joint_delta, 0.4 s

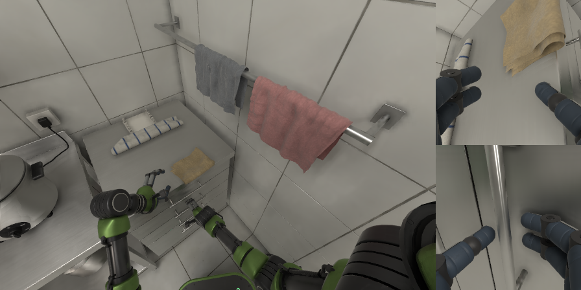R joints -36 4 70 -3 -53 7, 526 79 31, 75 43 -50, 44 25 87, 26, tips 0 -22 145, 12 21 146, -12 21 147. L joints 6 -10 135 30 -107 3, 503 154 349, 83 -34 -43, -53 -30 -79, 54, tips 0 36 145, 12 -35 147, -12 -35 147. Torso joints 556. Base. Head -8 48. Camera 110 -10 973, 66 -9 -74, -14 -99 0

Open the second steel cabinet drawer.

R501506490500503499493t500503500i500496500m500496500 L500500500500500500499t500500500i500500500m500500500 B500500500 E499500
